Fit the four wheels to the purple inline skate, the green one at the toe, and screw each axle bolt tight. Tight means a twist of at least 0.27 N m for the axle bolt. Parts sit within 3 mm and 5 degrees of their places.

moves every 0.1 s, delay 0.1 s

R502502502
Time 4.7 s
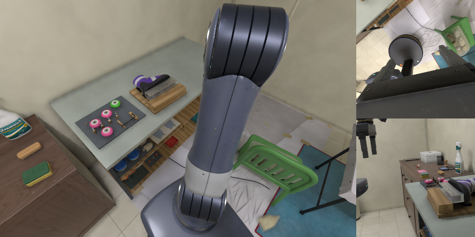C550 R542610384499600501583501555110e532530314

B502496500
R499500504 B508485500
B516472500
B523461499
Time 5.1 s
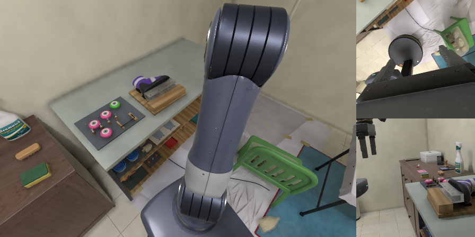C550 R543614385499600501584500555110e533535316

B526453498
B528449499
B527452500
B523460500
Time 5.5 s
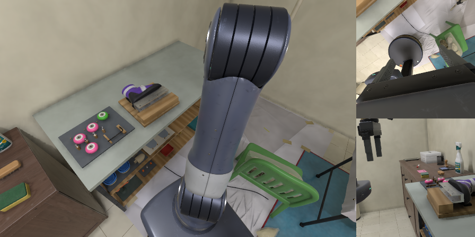C551 R544612389498600501584501554110e532532317

B518471500
B511484500
hold
hold
